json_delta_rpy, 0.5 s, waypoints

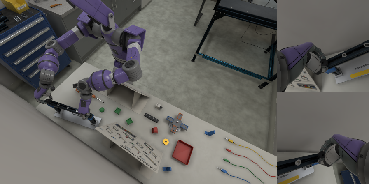R 654 -149 209, 1 1 -100, 87 -50 0, 24, tips 15 28 124, 24 66 125, 6 67 125, -10 42 57. L 589 152 209, 0 1 -100, -94 -33 0, 23, tips 16 -29 124, 24 -67 125, 6 -66 125, -10 -42 57. Base. Camera 725 619 1063, -45 -25 -85, -50 87 1

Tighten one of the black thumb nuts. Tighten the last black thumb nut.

{"right": {"position": {"x": 1.7, "y": 1.0, "z": 0.0}, "rotation": {"roll": -0.3, "pitch": 0.3, "yaw": -47.6}, "grip": 0.10, "thumb": {"thumb_x": 2.2, "thumb_y": 11.3, "thumb_z": -2.8}, "index": {"index_x": -0.2, "index_y": -4.9, "index_z": -1.3}, "middle": {"middle_x": -0.6, "middle_y": -7.2, "middle_z": -1.9}, "ring": {"ring_x": 0.0, "ring_y": 2.0, "ring_z": -1.0}}, "left": {"position": {"x": 0.3, "y": 1.4, "z": -0.3}, "rotation": {"roll": -0.2, "pitch": -0.2, "yaw": -47.2}, "grip": 0.08, "thumb": {"thumb_x": -1.1, "thumb_y": -7.5, "thumb_z": -1.7}, "index": {"index_x": -1.0, "index_y": 4.8, "index_z": -0.6}, "middle": {"middle_x": 0.0, "middle_y": 2.7, "middle_z": -0.7}, "ring": {"ring_x": 0.0, "ring_y": -0.6, "ring_z": -0.9}}, "base": {"forward": 0.0, "left": -0.2, "turn_left": 0.0}}
